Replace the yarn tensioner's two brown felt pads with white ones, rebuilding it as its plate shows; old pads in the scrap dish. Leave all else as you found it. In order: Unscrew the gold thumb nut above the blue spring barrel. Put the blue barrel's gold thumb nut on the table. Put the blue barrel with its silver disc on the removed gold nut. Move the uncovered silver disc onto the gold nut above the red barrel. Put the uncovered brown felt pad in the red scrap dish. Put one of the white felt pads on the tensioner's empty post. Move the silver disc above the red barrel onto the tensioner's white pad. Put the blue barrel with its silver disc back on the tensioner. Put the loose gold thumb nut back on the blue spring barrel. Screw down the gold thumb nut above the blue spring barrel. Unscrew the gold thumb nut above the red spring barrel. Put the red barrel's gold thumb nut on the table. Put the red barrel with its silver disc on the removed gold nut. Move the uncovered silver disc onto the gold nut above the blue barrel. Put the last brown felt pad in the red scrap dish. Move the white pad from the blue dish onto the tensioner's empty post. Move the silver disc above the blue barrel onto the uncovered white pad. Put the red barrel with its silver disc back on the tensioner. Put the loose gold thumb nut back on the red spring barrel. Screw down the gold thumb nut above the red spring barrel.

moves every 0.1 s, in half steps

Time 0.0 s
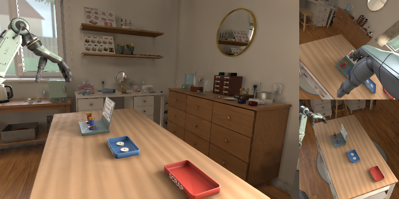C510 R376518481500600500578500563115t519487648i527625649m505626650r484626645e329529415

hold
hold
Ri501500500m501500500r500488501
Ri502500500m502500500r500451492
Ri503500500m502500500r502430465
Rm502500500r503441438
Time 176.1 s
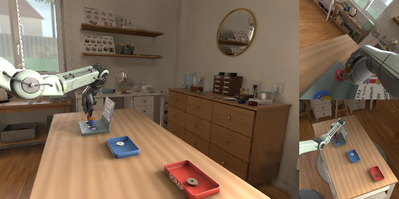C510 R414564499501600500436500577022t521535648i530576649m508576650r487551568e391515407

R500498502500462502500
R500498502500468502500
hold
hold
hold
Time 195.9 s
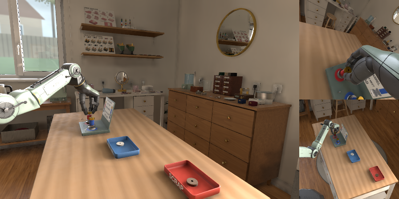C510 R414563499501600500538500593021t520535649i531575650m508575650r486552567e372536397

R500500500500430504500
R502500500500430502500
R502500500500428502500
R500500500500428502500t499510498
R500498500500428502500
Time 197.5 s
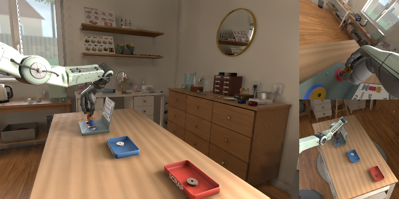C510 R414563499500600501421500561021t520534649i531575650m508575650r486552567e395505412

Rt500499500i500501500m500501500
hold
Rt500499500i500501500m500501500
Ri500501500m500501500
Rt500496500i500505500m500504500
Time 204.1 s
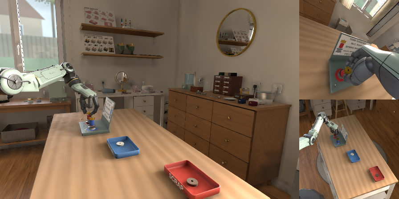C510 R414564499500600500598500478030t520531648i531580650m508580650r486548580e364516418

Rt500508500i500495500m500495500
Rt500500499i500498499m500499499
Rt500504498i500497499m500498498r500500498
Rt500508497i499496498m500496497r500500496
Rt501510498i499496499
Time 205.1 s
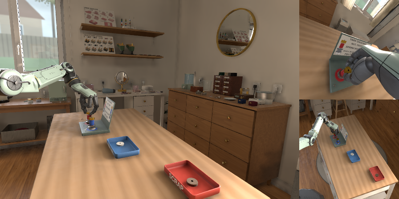C510 R414563499500600500599500484022t520534648i531575650m508576650r486549572e364518417

R500500498500444500500r500501497
R500498498500440500500t500508498i500497499r500501497
R500500500500432500500t500509498i499496499m500496498
R500500500500426500500r500501498
R500500498502426500500t500510498i499495499m500495498r500502499
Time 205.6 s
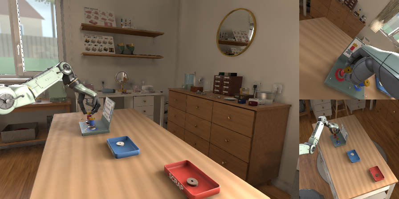C510 R414563499500600499590500544022t520535648i531575650m508576649r486550568e365532404

R502500498502428502500
R502496500500434502500
R500478500500462500500
R492464506502488500500
R469466520t500508498i499496499m500496499
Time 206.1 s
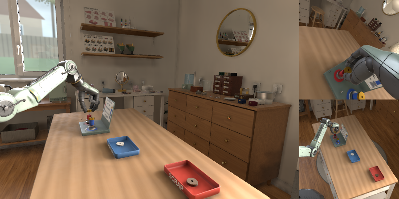C510 R414559500501600500561500579021t520535649i531575650m508576649r486552568e370535399

R448482537t500507498
R441506551t500508498
R444526561t500507498
R462534570
R480538573t501509498
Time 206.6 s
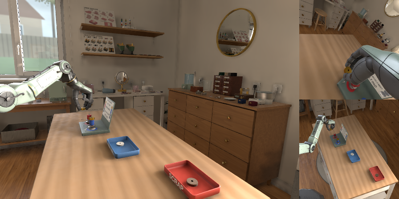C510 R400562514500600499561500579022t520534648i530575650m508576650r486552568e364528408

R492550562t501510498i500495499m500495498
R497564546
R499566524
R500556508
R500542500
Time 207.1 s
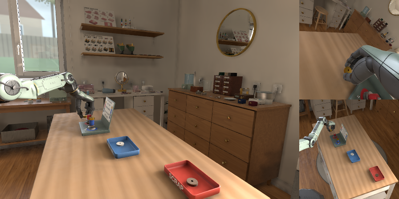C510 R399578525500600499561501579021t520535648i531575650m508576650r486552568e364521415

R500528498
hold
hold
Rt500508498i499496499m500496499
Rt500506499i499497499
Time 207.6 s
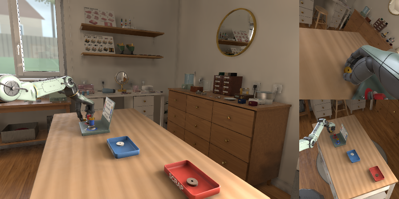C510 R399581525500600500561500579021t520535648i531575650m508576650r486552568e364521414

R502502500t500505499i499498499m500497499
Rt500502500i500499500m500499500
R500502498t500501500i501500500m500500499
Rt500499500i500501500m500501500
hold
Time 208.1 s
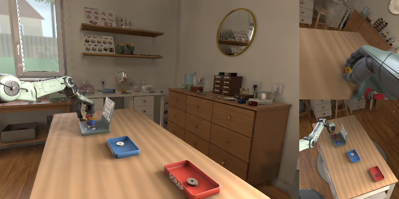C510 R399581525500600500561500579023t520534649i532576650m508577650r486552568e364521414

Rt500498500i500501500m500501500
Rt500496500i500503500m500503500
Rt500492500i500509500m500508500r500498503
Rt500487500i499514500m500510500r500497507
Rt499488500i499514500m500507500r501497508
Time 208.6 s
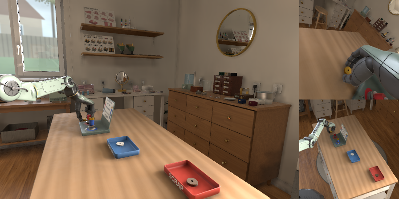C510 R399581525500600500561500579038t520527649i531584650m508585650r486550571e364521414

Rt499491500i499510499m500504500r500499507
Rt500497500r500500505
R500498500t500504500i500502500r500500504
R500482500i501497501
R502464498t500504500m500499500
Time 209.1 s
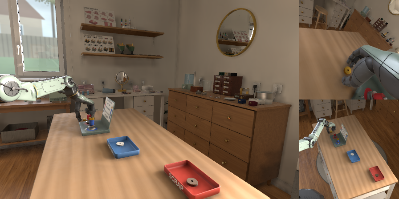C510 R399580525500600500561500579049t519522649i530593650m509588650r487549580e364522414

R509454486t500502500i500495500m500499500
R516456473t500502500i500499500m500498500
R524462461500498502500t500506499i500498499m500497499r500500498
R531464452t500501500i500499500m499500500r500500499
R538462440498498500500t500499500i500498500m500501500r500499500
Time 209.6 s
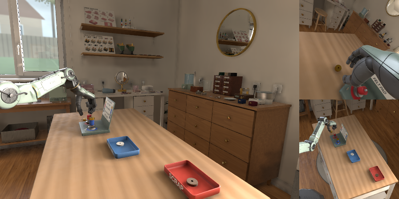C510 R404569517500600501560500580040t520527648i531589650m508586649r487549579e366528408

R542458432498498500500r500500501
R538462436m500501500
R533472446498498500500
R526490459
R520508471498498500500
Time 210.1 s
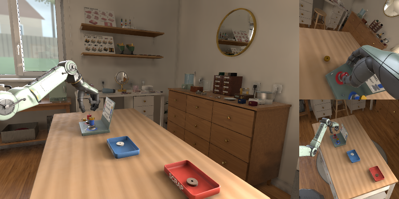C510 R413560501500600500559500581043t519525648i531587650m508587650r487549580e370535399

R511508485
hold
hold
hold
R500514500
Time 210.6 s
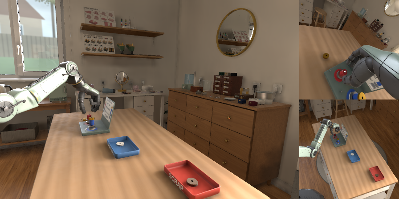C510 R414562499500600500558500581043t519525648i531587650m508587650r487549580e370536398

R500528500
R498542500
R498548500502500500500
R500544500
R500530500
